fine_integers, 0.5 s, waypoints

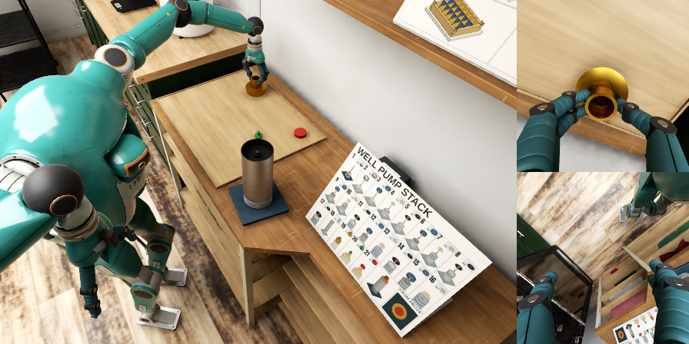R 254 -359 1135, 0 -1 -100, 0 100 -1, 126, tips 0 -75 146, 12 74 147, -12 74 147. L 409 673 873, 1 0 -100, -86 51 0, 32, tips 0 24 145, 12 -25 146, -12 -25 146. Base. Camera 558 -613 1730, -7 66 -75, 99 10 -1
25419,-35919,113509,41,31413,-106,12610,0,-7489,14559,1151,7363,14674,-1151,7363,14674,40903,67298,87347,-15449,27273,-6,3239,0,2430,14482,1152,-2548,14594,-1152,-2491,14613,0,0,0

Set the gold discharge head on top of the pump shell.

25385,-35967,113509,43,31408,-97,12610,0,-7487,14559,1152,7360,14675,-1151,7360,14675,41300,64283,94101,-14610,27724,-79,1734,0,262,13645,1151,-832,14064,-1152,-746,14054,-8,8,1
